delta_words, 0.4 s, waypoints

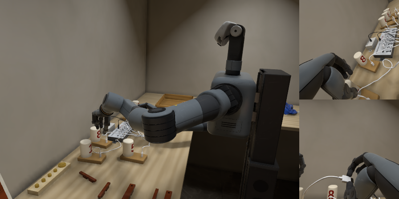R -57 423 1215, -86 46 -23, -51 -70 51, 3, tips 16 32 107, 25 57 109, 6 45 64, -14 43 56. L -221 432 1030, -11 98 14, 61 18 -77, 34, tips 17 -22 123, 26 -72 125, 6 -72 125, -13 -40 67. Base. Camera 607, 1 26 97, 100 -3 0

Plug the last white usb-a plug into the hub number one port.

R left 37 up 1 near 60 cw 9 close 3t502509496i499491494m500500500r500500500 L right 36 up 36 away 18 tipaway 21 ccw 3 tipright 5 open 1t500500500i500501500m500500500r500499500 B500500500
